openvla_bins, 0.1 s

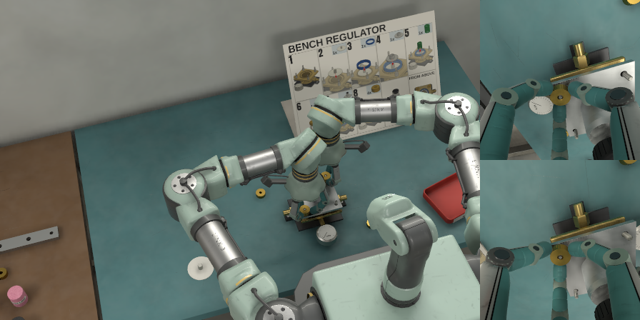R 218 39 1778, 7 61 79, -55 68 -48, 23, tips 0 -20 145, 17 10 145, -16 9 146. L 159 121 1719, 7 61 79, -44 -69 57, 23, tips 0 20 145, 17 -9 145, -17 -11 146. Base. Camera 1523, -7 -61 -79

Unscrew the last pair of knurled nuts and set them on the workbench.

128 128 128 129 128 126 40 128 125 129 129 128 129 128 128 128 128 128 128 128 127 127 41 128 131 129 129 126 129 127 129 129 128 128 128
